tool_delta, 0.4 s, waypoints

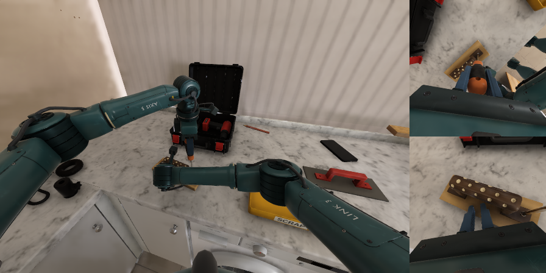R -136 495 424, -10 74 67, 99 2 12, 14. L -52 337 409, -1 100 2, 12 2 -99, 32. Base. Head 0 35. Camera 528, 0 58 82, 100 0 0

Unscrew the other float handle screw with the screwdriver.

R495501504501499500500 L500501504497498390468 B500500500 E501500
